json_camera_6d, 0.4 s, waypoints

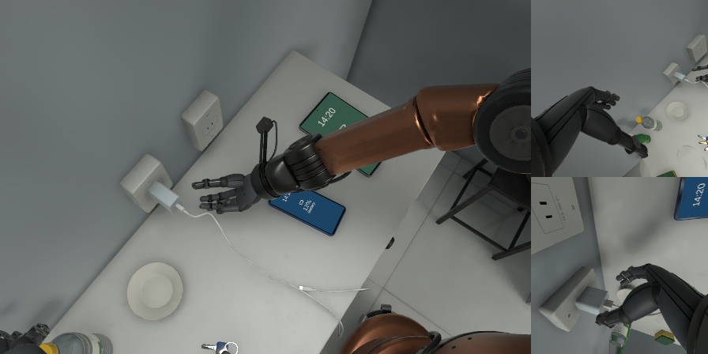R -113 31 760, -99 11 -2, 3 43 90, 64, tips 12 1 105, 20 78 105, 6 78 105, -9 33 55. L -148 157 334, -1 36 93, 81 55 -21, 81, tips 13 10 103, 18 -89 104, 3 -89 105, -11 -90 102. Camera 865, 1 -36 -93
{"right": {"position": [-0.113, 0.031, 0.760], "rotation": [-0.108, -0.895, 0.434, 0.029, 0.433, 0.901], "gripper": 0.064, "thumb": [0.012, 0.001, 0.105], "index": [0.020, 0.078, 0.105], "middle": [0.006, 0.078, 0.105], "ring": [-0.009, 0.033, 0.055]}, "left": {"position": [-0.148, 0.157, 0.334], "rotation": [0.587, -0.752, 0.300, 0.810, 0.550, -0.205], "gripper": 0.081, "thumb": [0.013, 0.010, 0.103], "index": [0.018, -0.089, 0.104], "middle": [0.003, -0.089, 0.105], "ring": [-0.011, -0.090, 0.102]}}

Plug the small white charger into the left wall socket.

{"right": {"position": [-0.063, 0.018, 0.741], "rotation": [-0.110, -0.894, 0.434, 0.029, 0.434, 0.901], "gripper": 0.064, "thumb": [0.012, 0.001, 0.105], "index": [0.020, 0.078, 0.105], "middle": [0.005, 0.078, 0.105], "ring": [-0.009, 0.033, 0.055]}, "left": {"position": [-0.148, 0.157, 0.333], "rotation": [0.586, -0.753, 0.300, 0.810, 0.549, -0.204], "gripper": 0.081, "thumb": [0.013, 0.010, 0.103], "index": [0.018, -0.089, 0.104], "middle": [0.003, -0.089, 0.105], "ring": [-0.011, -0.090, 0.102]}}
